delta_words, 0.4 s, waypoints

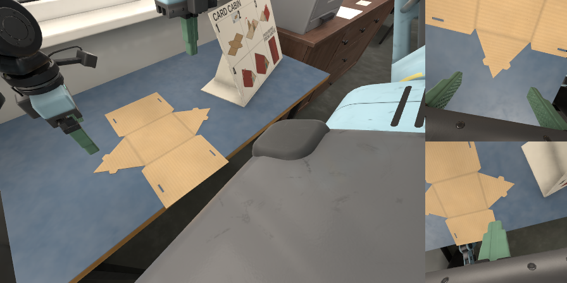R -48 186 416, 0 100 0, 77 0 63, 0. L -286 296 258, -1 100 -1, 64 0 -77, 104. Base. Camera 428, 0 79 62, 100 0 0

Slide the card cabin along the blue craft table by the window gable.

R right 0 L right 1 down 123 near 2 tipright 1 B500500500
